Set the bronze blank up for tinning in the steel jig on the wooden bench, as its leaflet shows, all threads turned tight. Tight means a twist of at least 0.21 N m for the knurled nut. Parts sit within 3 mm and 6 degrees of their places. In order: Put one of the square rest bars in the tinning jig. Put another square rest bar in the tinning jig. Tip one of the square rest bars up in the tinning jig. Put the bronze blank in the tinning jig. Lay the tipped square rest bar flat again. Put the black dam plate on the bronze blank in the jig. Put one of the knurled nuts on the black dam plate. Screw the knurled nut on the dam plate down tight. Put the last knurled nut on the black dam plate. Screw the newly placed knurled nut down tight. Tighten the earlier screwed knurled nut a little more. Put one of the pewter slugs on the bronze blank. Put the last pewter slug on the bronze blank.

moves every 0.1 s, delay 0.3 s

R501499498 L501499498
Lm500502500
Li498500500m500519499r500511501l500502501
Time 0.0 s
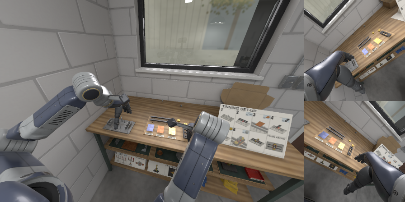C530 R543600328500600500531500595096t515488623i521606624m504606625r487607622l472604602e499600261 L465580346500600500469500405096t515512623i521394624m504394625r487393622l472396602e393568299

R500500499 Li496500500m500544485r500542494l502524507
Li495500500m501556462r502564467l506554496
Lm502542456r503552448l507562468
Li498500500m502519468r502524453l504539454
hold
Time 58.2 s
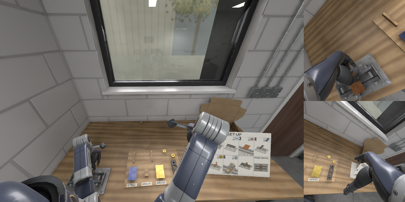C530 R543600328500600500531500595096t515488623i521606624m504606625r487607622l472604602e499600261 L408678341502586450503450414015t515475625i516432626m506456574r490460566l479461560e440636278

L501515490498501500500
L501518487498501500500
L501517488498500500500
L501514490
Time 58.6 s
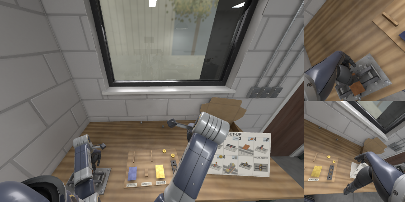C530 R543600328500600500531500595096t515488623i521606624m504606625r487607622l472604602e499600261 L408681340502586449502449414015t515475625i516432626m506456574r490460566l479461560e441637277

L501510492
hold
L501500498
hold
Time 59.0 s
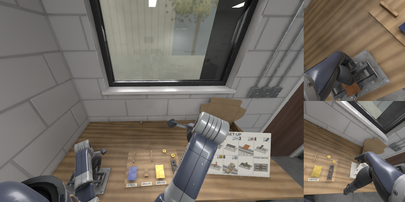C530 R543600328500600500531500595096t515488623i521606624m504606625r487607622l472604602e499600261 L408688335502585447502447416015t515475625i516432626m506456574r490460566l479461560e442638274

hold
Lt500495500i500504500
Lt500494500i500505500
Li500505500
L500499499t500495500i500506500
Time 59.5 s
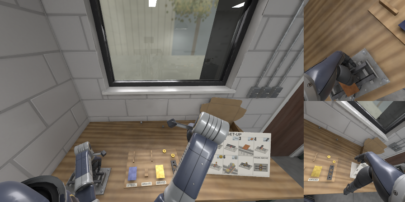C530 R543600328500600500531500595096t515488623i521606624m504606625r487607622l472604602e499600261 L408689335502585447502447415015t515475625i516433626m506456574r490460566l479461560e442638273

Lt500495500i500506500
Lt500495500i501506500
Lt500495500i501506500
Lt500496499i501505499
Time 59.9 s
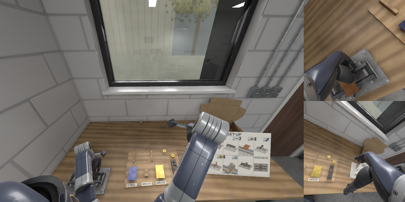C530 R543600328500600500531500595096t515488623i521606624m504606625r487607622l472604602e499600261 L408688335502585447502447415004t515467625i516440626m506456574r490460566l479461560e442638273

Lt500491497i501510496m500500498r500500498l500500498
Lt501486495i502515494m500500497r500500497l501500497
Lt501485495m500500497
Lt502484495i503516494m500500497r500500497l501499497
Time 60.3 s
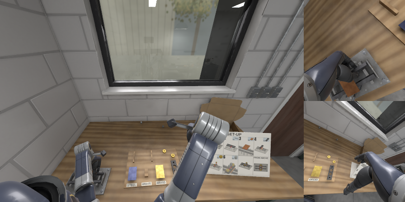C530 R543600328500600500531500595096t515488623i521606624m504606625r487607622l472604602e499600261 L408688335502585447502447415002t515466625i516442626m506456574r490460566l478461559e442638273

Lt501485495m500500497r500500497
Lm500500497l500500498
Lm500500497r500500497l500500498
L501499499
